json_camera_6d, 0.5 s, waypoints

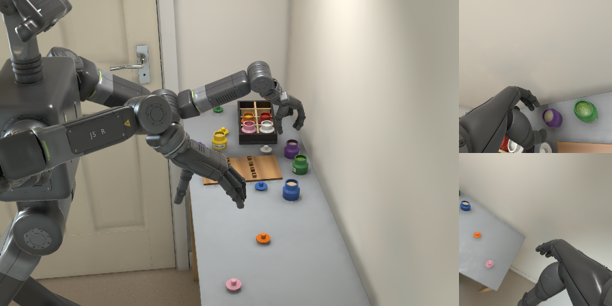R -41 86 1163, 1 85 53, 100 -4 6, 96, tips 15 -12 123, 21 106 124, 4 106 125, -13 107 122, -28 104 102. L 185 -79 1862, 0 83 55, -86 28 -42, 46, tips 15 -16 124, 24 -77 125, 6 -78 126, -10 -40 66, -21 -39 60. Base. Camera 1030, -1 -85 -53
{"right": {"position": [-0.041, 0.086, 1.163], "rotation": [-0.073, -0.531, 0.844, 0.997, -0.043, 0.059], "gripper": 0.096, "thumb": [0.015, -0.012, 0.123], "index": [0.021, 0.106, 0.124], "middle": [0.004, 0.106, 0.125], "ring": [-0.013, 0.107, 0.122], "little": [-0.028, 0.104, 0.102]}, "left": {"position": [0.185, -0.079, 1.862], "rotation": [0.504, 0.477, -0.720, -0.864, 0.276, -0.422], "gripper": 0.046, "thumb": [0.015, -0.016, 0.124], "index": [0.024, -0.077, 0.125], "middle": [0.006, -0.078, 0.126], "ring": [-0.010, -0.040, 0.066], "little": [-0.021, -0.039, 0.060]}, "base": [0.000, 0.000, 0.000]}

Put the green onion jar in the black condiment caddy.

{"right": {"position": [-0.040, 0.087, 1.162], "rotation": [-0.073, -0.532, 0.844, 0.997, -0.043, 0.059], "gripper": 0.096, "thumb": [0.015, -0.012, 0.123], "index": [0.021, 0.106, 0.124], "middle": [0.004, 0.106, 0.125], "ring": [-0.013, 0.107, 0.122], "little": [-0.028, 0.104, 0.102]}, "left": {"position": [0.218, -0.017, 1.797], "rotation": [0.498, 0.466, -0.731, -0.867, 0.276, -0.415], "gripper": 0.046, "thumb": [0.015, -0.016, 0.124], "index": [0.024, -0.077, 0.126], "middle": [0.006, -0.078, 0.126], "ring": [-0.010, -0.040, 0.066], "little": [-0.021, -0.039, 0.059]}, "base": [0.000, 0.000, 0.000]}
